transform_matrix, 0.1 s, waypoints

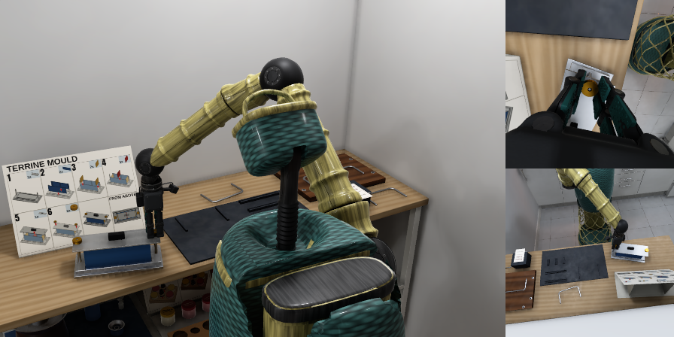R 670 134 110, 0 0 -100, -99 15 0, 25. Base. Camera -885 509 1073, 82 -38 -43, -41 -91 1
matrix: -0.152 -0.988 -0.003 0.670 -0.988 0.152 0.002 0.134 -0.001 0.003 -1.000 0.110; gripper: 0.025
base: 0.000 0.000 0.000

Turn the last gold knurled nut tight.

matrix: 0.155 -0.988 -0.003 0.670 -0.988 -0.155 0.000 0.134 -0.001 0.003 -1.000 0.110; gripper: 0.036
